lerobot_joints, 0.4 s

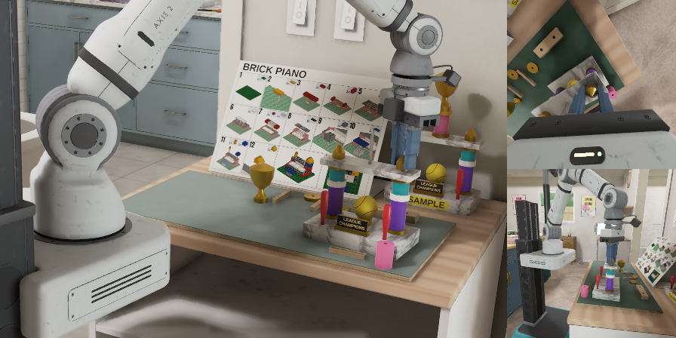R joints 35 32 92 0 55 169, 530 -325 172, 1 0 -100, -41 -91 0, 23. Torso joints 485. Base. Camera -814 -917 568, 79 54 -28, 57 -82 5
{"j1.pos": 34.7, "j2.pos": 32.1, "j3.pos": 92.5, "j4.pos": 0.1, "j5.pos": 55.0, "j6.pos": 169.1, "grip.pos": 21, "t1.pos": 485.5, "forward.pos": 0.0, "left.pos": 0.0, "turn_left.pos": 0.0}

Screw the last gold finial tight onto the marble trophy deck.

{"j1.pos": 34.8, "j2.pos": 32.3, "j3.pos": 92.5, "j4.pos": 0.3, "j5.pos": 55.1, "j6.pos": 131.4, "grip.pos": 35, "t1.pos": 485.4, "forward.pos": 0.1, "left.pos": 0.0, "turn_left.pos": 0.0}
